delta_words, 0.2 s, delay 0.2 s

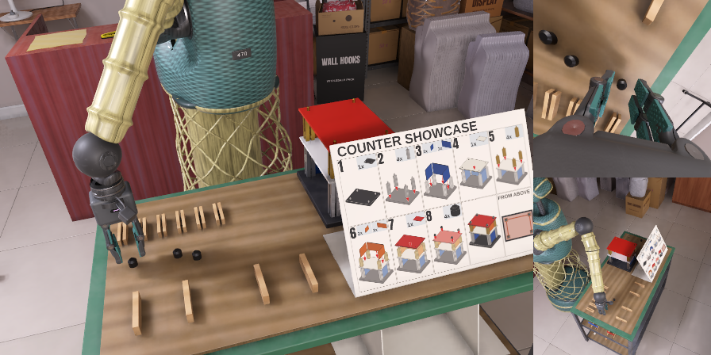R -349 645 719, 1 100 -2, -92 0 -39, 36. Camera 1491, -4 56 83, 100 8 0

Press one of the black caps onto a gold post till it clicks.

R left 3 down 36 away 4 tipaway 1
